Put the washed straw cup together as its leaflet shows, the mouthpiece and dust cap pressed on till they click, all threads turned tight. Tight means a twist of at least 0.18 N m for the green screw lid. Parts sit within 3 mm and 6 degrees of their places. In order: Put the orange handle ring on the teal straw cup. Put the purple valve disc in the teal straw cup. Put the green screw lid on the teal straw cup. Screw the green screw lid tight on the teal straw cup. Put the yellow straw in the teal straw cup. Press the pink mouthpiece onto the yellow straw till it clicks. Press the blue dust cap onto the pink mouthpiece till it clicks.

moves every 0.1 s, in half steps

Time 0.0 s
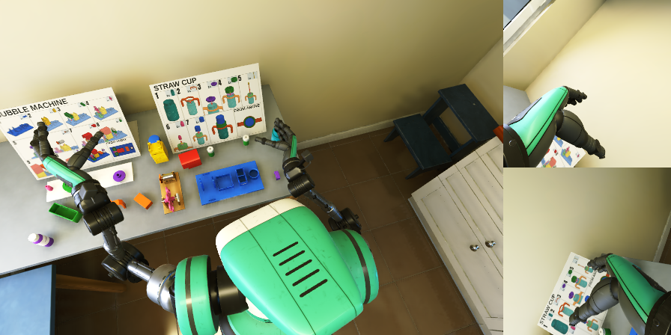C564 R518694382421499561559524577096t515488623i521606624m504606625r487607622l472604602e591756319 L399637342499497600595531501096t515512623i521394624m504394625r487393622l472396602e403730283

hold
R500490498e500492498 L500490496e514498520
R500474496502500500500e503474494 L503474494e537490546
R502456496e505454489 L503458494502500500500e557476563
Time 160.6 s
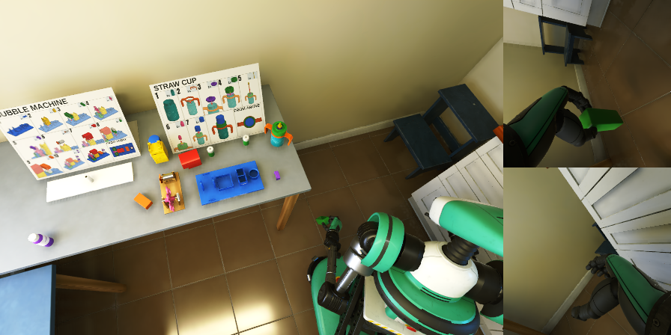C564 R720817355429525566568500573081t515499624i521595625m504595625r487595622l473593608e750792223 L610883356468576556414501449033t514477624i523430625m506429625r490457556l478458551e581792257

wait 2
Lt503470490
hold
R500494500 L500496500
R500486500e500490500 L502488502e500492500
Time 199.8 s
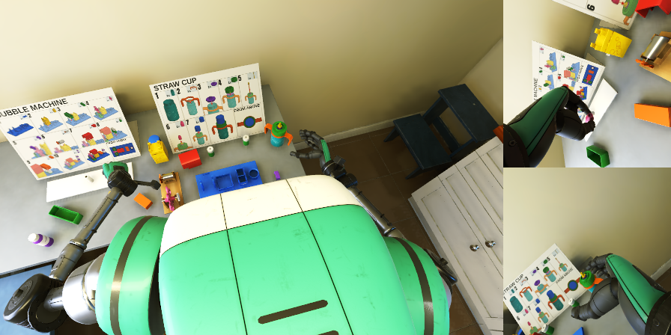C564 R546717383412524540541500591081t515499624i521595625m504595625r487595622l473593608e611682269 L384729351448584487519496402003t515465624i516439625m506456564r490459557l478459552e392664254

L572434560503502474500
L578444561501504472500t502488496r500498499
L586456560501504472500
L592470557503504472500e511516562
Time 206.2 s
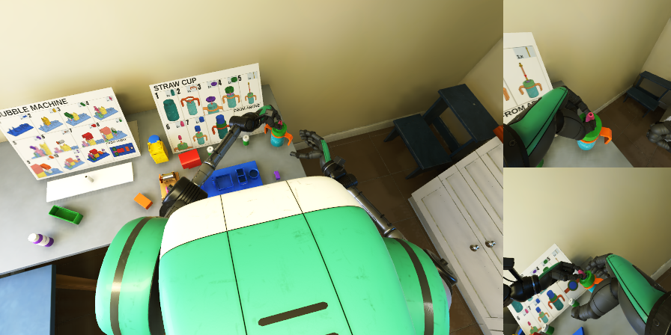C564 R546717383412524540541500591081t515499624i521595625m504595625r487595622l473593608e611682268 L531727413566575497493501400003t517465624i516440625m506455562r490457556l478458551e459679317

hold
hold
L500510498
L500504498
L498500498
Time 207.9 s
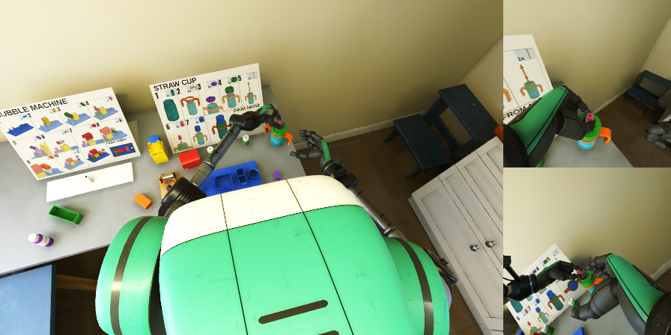C564 R546717383412524540541500591081t515499624i521595625m504595625r487595622l473593608e611682268 L531726413565575496493500400003t514466624i516439625m506455562r490457556l478458551e458679316

L500506500t500501500i500499500
Lt500501500i500499500
Lt500502500i500498500
Lt500503500i500498500
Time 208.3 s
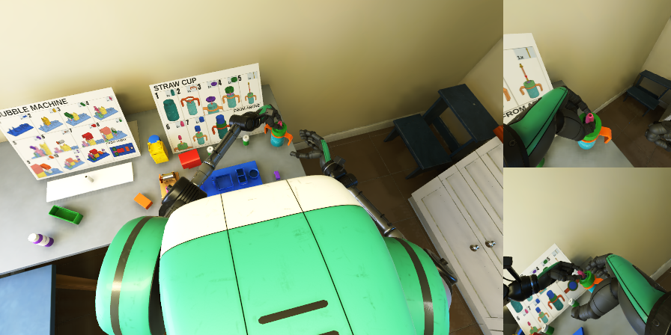C564 R546717383412524540541500591081t515499624i521595625m504595625r487595622l473593608e611682268 L531727413565575496493500400007t514468625i516437625m506455562r490457556l478458551e458679317

Lt500510500i499491500m500501504r500502504l501502502
Lt501509500r500501503l500501503
Lt501506500i500495500m500502508r500502507l501502506
Lm500501507r500500504l500501504
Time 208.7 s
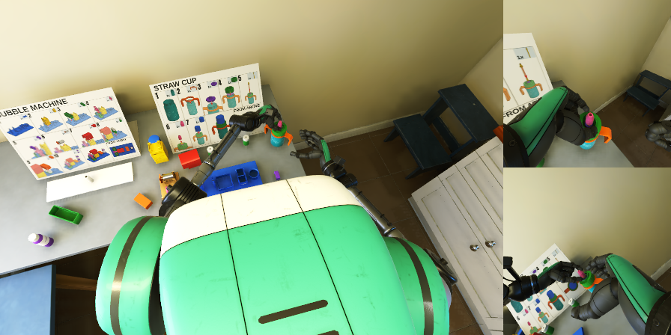C564 R546717383412524540541500591081t515499624i521595625m504595625r487595622l473593608e611682268 L531727413565575496493500400018t515477625i515429625m506457569r490459561l478460555e458679317

Li500501500m500500506r500500504
L500496500m500499504r500500502l500500502
L498478500r500500502
L490456499t500503500i500498500
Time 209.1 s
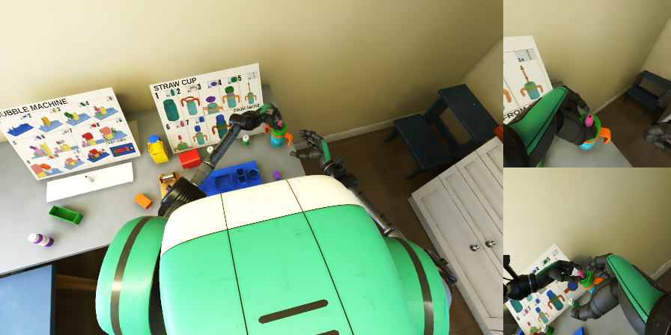C564 R546717384412524540541500591081t515499624i521595625m504595625r487595622l473593608e611682268 L531724413566575496493500400019t515477625i515429625m507456574r490459564l478460558e458679316

L468440496502502504500t500508500i500492500r500501501l501500501
L443438492503506508500t500512500i500489500r500501501
L417448489504512515500i500491500
L399460487506516519500r500501501l500500501
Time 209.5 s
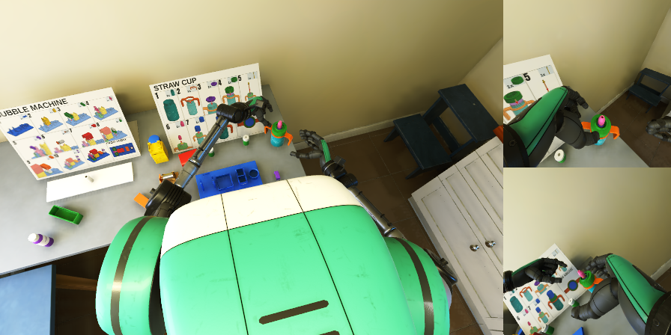C564 R546717383412524540541500591081t515499624i521595625m504595625r487595622l473593608e611682269 L518713411559580495488503401035t515488625i515419625m507456574r490459565l479460559e448680315

L391468488508518521500e414486494
L389470486508518521500r500500501
L389470486506518521500
L389472486506518521500
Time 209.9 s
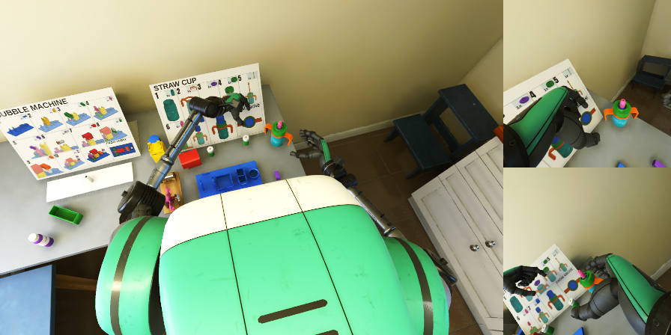C564 R546717384412524540541500591081t515499624i521595625m504595625r487595622l473593608e611682268 L495707408546589493476505403037t515489625i515418625m507456574r490460566l479460560e431677313

L388472490506518521500
L388476492506518521500
L388476494506516519500
L386480495506514519500
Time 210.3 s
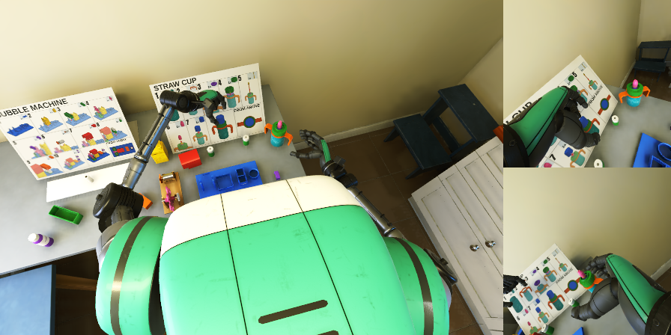C564 R546717383412524540541500591081t515499624i521595625m504595625r487595622l473593608e611682268 L473702406532594493464506407037t515489625i515418625m507456574r490460566l479460560e418672310

L385482499504514517500
L387484501504514517500
L387486503504512515500
L387488505504512515500
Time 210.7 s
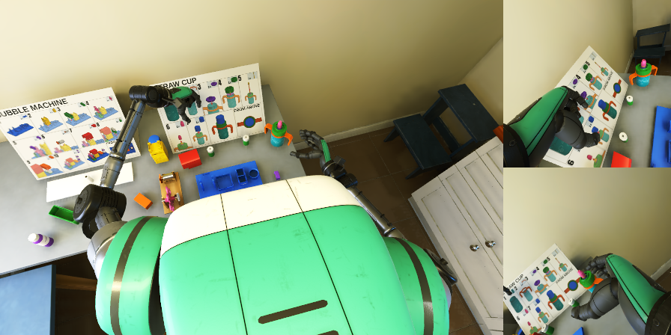C564 R546717383412524540541500591081t515499624i521595625m504595625r487595622l473593608e611682268 L449700406521598495455505411037t515489625i515418625m507456574r490460566l479460560e410667307

L386490507504512515500
L386490507504510515500
L386490507504510515500
L386488507504510515500
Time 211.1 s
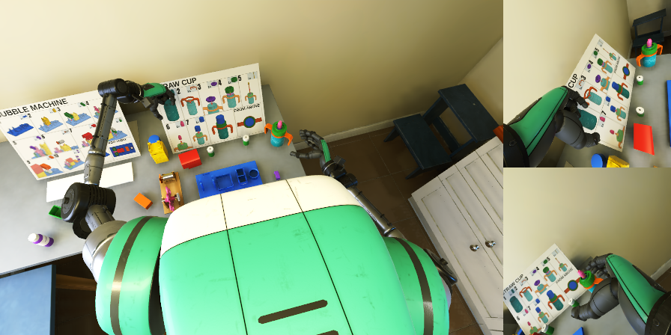C564 R546717383412524540541500591081t515499624i521595625m504595625r487595622l473593608e611682268 L426697407511599497448503415037t515489625i515418625m507456574r490460566l479460560e405661307

L389490506504512515500
L391490506504510515500
L407492504505508513500
L431494504503506510500
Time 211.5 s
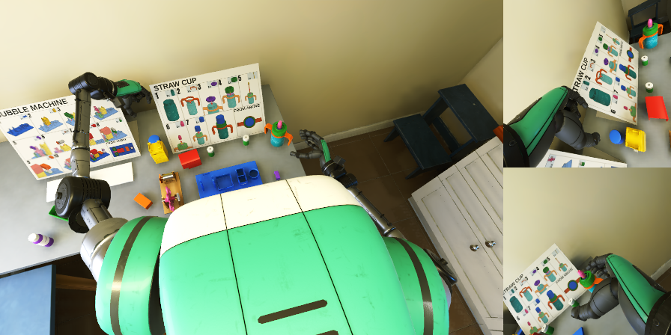C564 R546717384412524540541500591081t515499624i521595625m504595625r487595622l473593608e611682268 L405696408503600500442501418037t515489625i515418625m507456574r490460566l479460560e404656309

L462496502501504506500
hold
hold
hold
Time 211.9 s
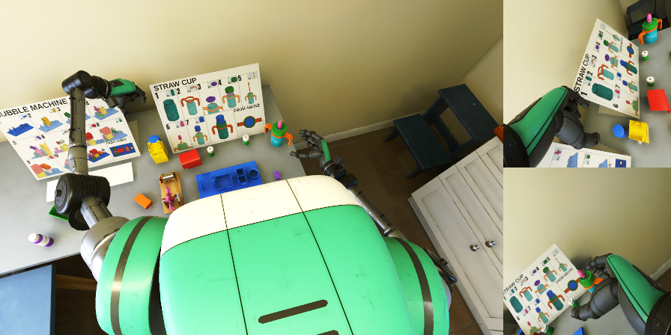C564 R546717383412524540541500591081t515499624i521595625m504595625r487595622l473593608e611682268 L402695409501600500441500419037t515489625i515418625m507456574r490460566l479460560e404654311

hold
R500498500 L500502500
L500506500
Re502512496 L500512500e502514502
Re505520494 L500518500e504526502
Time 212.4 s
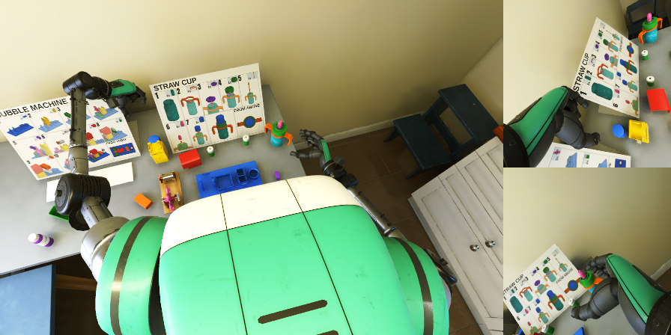C564 R546717384412524540541500591081t515499624i521595625m504595625r487595622l473593608e611683268 L402696409501600500442501419037t515489625i515418625m507456574r490460566l479460560e405655311

Re507528493 L500526500e504536502
R500494500e507530493 L502526500e504538502
Re507534493 L500532500e502542502
Re507538493 L500538500e502548502
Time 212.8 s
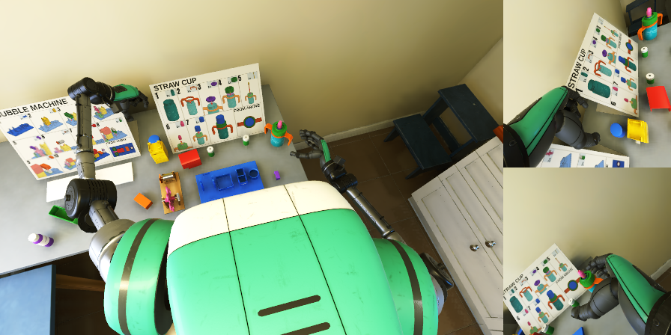C564 R546717383412524540541500591081t515499624i521595625m504595625r487595622l473593608e612689267 L402703409501600500442500419037t515489625i515418625m507456574r490460566l479460560e405663311

Re507542495 L500542500e502550502
Re507542495 L502544500e502552502
Re506542497 L500544500e502552502
Re506540499 L500544500e502552502
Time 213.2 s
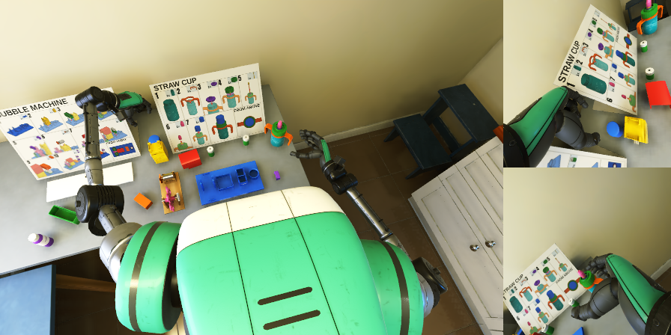C564 R546717383412525540541500591081t515499624i521595625m504595625r487595622l473593608e613697266 L402712409501600500442500419037t515489625i515418625m507456574r490460566l479460560e406674311

R500498500e506540499 L500544500e500550502
Re506540501 L500542498e500550502
Re508540501 L500540498e498550502
R500500500e508540503 L500536500e498550502
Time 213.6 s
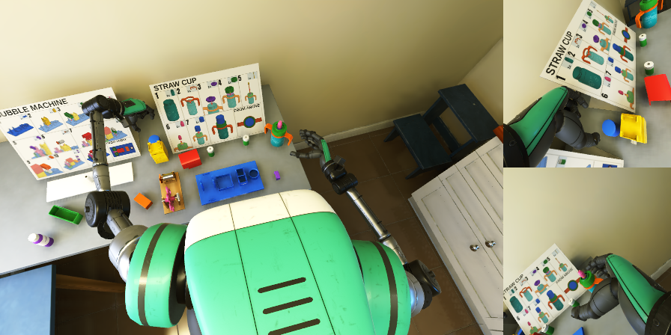C564 R546717383412525540541501591081t515499624i521595625m504595625r487595622l473593608e615705265 L402721409501600500441500419037t515489625i515418625m507456574r490460566l479460560e406684311

Re508538503 L500532500e498546504
Re506532503 L500526500e500540504
Re506524503 L500522500e500530502
R500500500e504516502 L500516500e500522502
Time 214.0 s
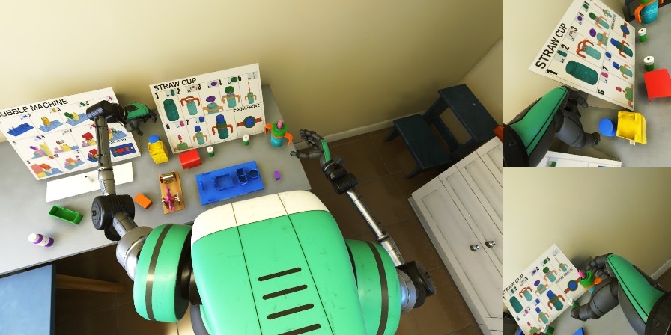C564 R546717384412525540541500591081t515499624i521595625m504595625r487595622l473593608e616712266 L402727409500600500441500419037t515489625i515418625m507456574r490460566l479460560e405693312

Re502510502 L500510498e502516502
Le502508502
hold
hold
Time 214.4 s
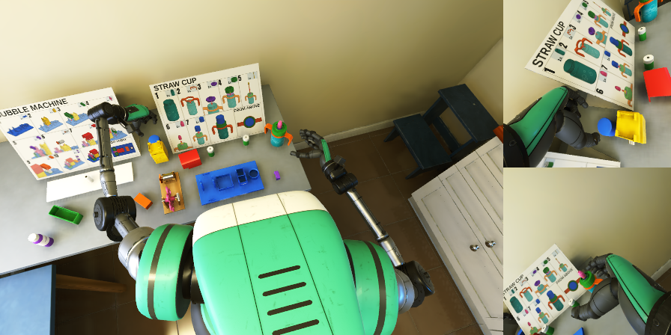C564 R546717384412524540541500591081t515499624i521595625m504595625r487595622l473593608e616713266 L402728409500600500441500419037t515489625i515418625m507456574r490460566l479460560e405695312

L498522500
L498544502
L498560502
L498558504
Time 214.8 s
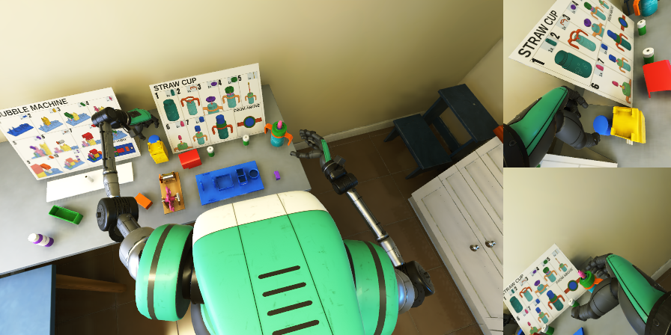C564 R546717384412524540541500591081t515499624i521595625m504595625r487595622l473593608e616713266 L402736409501600500442500419037t515489625i515418625m507456574r490460566l479460560e407696312

L498558502500500502500
L498554502
L498548500
L498540500t500498500i500503500
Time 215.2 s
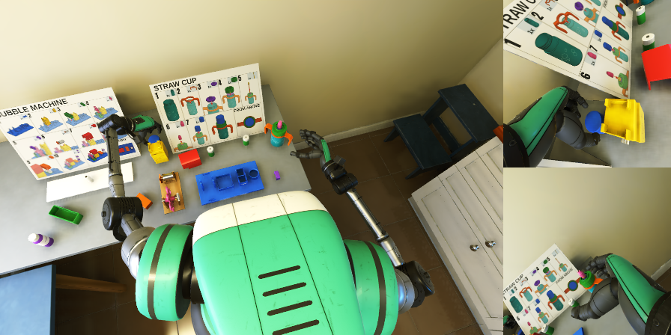C564 R546717384412524540541500591081t515499624i521595625m504595625r487595622l473593608e616713266 L401746410500600500442500419037t515489625i515418625m507456574r490460566l479460560e409698313

L500536500t500492500i500508500
L502532500t500489500i500511500
L500518500t500490500i500505500
Lt500501500i500501500
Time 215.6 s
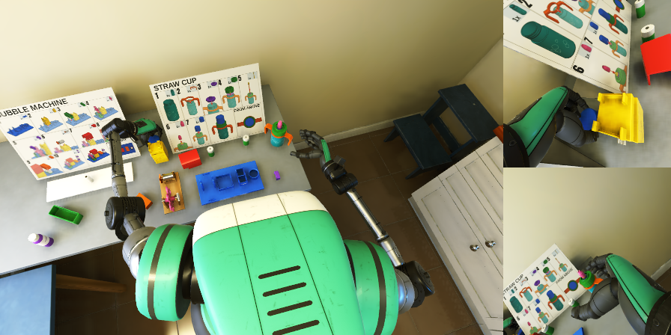C564 R546717383412524540541500591081t515499624i521595625m504595625r487595622l473593608e616713266 L401751410500600500442500419027t515482625i515424626m507456574r490460566l479460560e411699313

Lt501488497i501513497m500500499r500500498l500500499
Lt502475493i503528492m500500497r500500497l500500497
L500502500t503464488i505536487l501500497
Lm500500497r500500497
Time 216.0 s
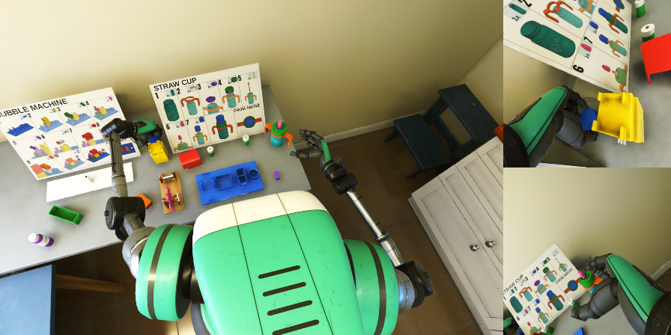C564 R546717384412524540541500591081t515499624i521595625m504595625r487595622l473593608e616713266 L401751410500600500442500419024t515481624i517427625m507456571r490460563l479460557e411700313

Lt503464488i505536487m500500497r500500497l501499498
Lt505464488m500500497l500500498
Lm500500497r500500497l500500498
L500486500t507465488m500500497r500500497l500500498
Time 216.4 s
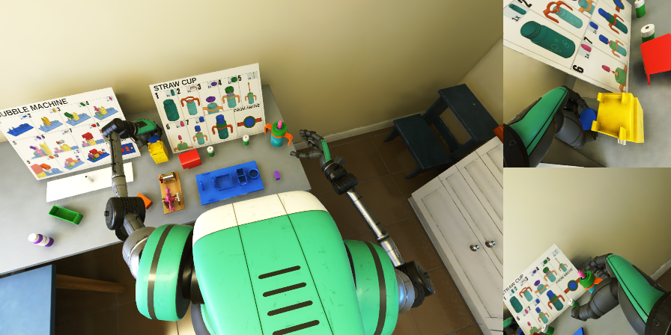C564 R546717384412524540541500591081t515499624i521595625m504595625r487595622l473593608e616713266 L401751410500600500442500419024t514481624i515427625m507456568r490460560l479460555e411700313

L500456498t505467490i505533489m500500497l500499498
L498426498t504469491i505531490m500500497r500499497l500499498
L498410498t502471492i503530491m500500497l500499498
L500404498m500499498
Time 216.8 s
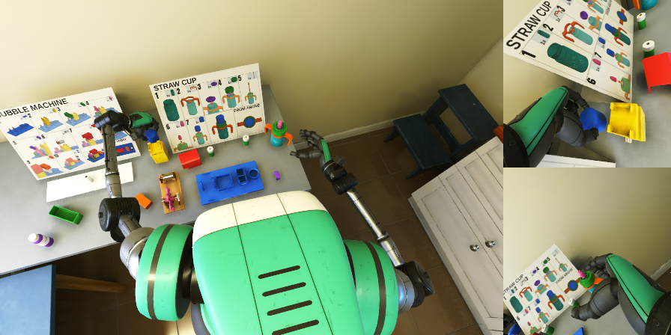C564 R546717383412524540541500591081t515499624i521595625m504595625r487595622l473593608e616713266 L401737409500600500442500419025t516481624i515426625m507456564r490459557l478459552e408697312

L502402498t503470491i503531490m500499498r499499499l500499499
L515406492t502472492i505529491l500499499
L540418480500504498500t502474493i504527492r500499499
L566434467500506498500t502473493i502528492r500498499
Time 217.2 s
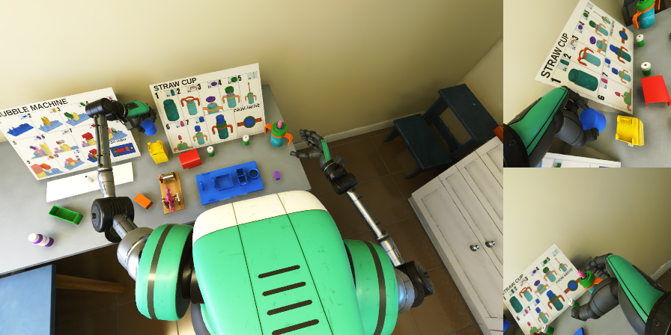C564 R546717384412524540541500591081t515499624i521595625m504595625r487595622l473593608e616713266 L406719406500600500440500420025t516481624i514426625m507455562r490458556l478458551e404694311

L585450459500506498500
L597460461498506500500t501473493
L604466467498508500500t501474493i504527492
L611474478498510498500
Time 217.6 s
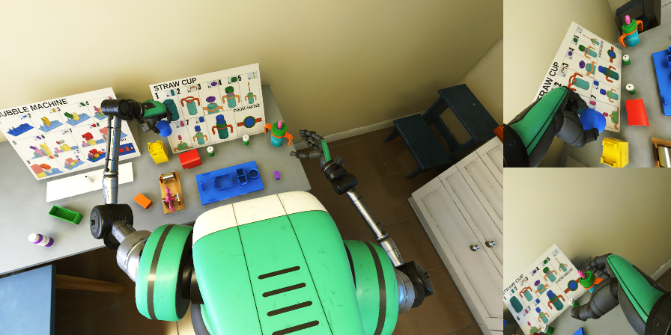C564 R546717383412524540541500591081t515499624i521595625m504595625r487595622l473593608e616713266 L426711399499600500437499423025t516481624i514427625m507455562r490457556l478458551e403697307

L614482489498508498500t501475494i504526493
L615488501500508498500
L616492511500508498500t501473493i504527492
L615496515500508498500
